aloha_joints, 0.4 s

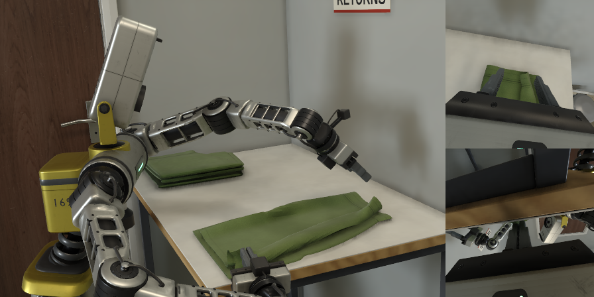R joints 47 69 -63 80 -4 98 -106, 369 -272 860, -24 95 17, -97 -25 0, 2. L joints 110 -11 -111 41 -103 78 71, 663 11 940, 64 32 -70, 35 -93 -10, 64. Torso joints 237. Base. Camera 374 -1409 1389, -3 97 -25, 100 2 -7
[1.913, -0.191, -1.943, 0.710, -1.796, 1.367, 1.236, 0.58, 0.813, 1.204, -1.106, 1.392, -0.070, 1.710, -1.846, 0.02, 0.237, 0.000, 0.000, 0.000]

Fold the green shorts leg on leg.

[1.913, -0.191, -1.943, 0.710, -1.796, 1.367, 1.236, 0.58, 0.813, 1.204, -1.106, 1.392, -0.070, 1.710, -1.846, 0.15, 0.237, 0.000, 0.000, 0.000]
